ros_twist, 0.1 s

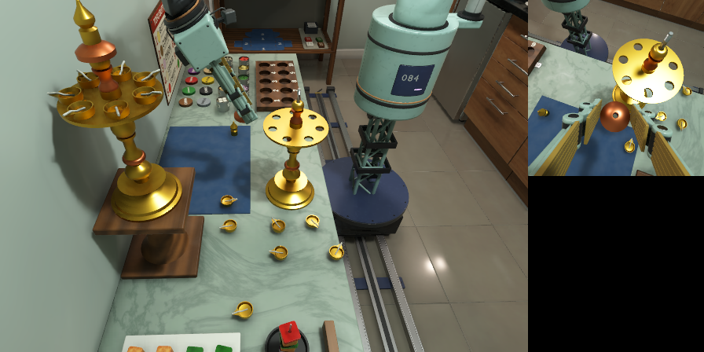R 490 -591 276, -9 43 -90, 98 21 0, 55. Camera 1197 -564 726, -71 2 -70, 3 100 1

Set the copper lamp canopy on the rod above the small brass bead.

twist: {linear: {x: 0.027, y: 0.112, z: 0.209}, angular: {x: 0.00, y: 0.00, z: 0.00}}
gripper: {position: 0.046}
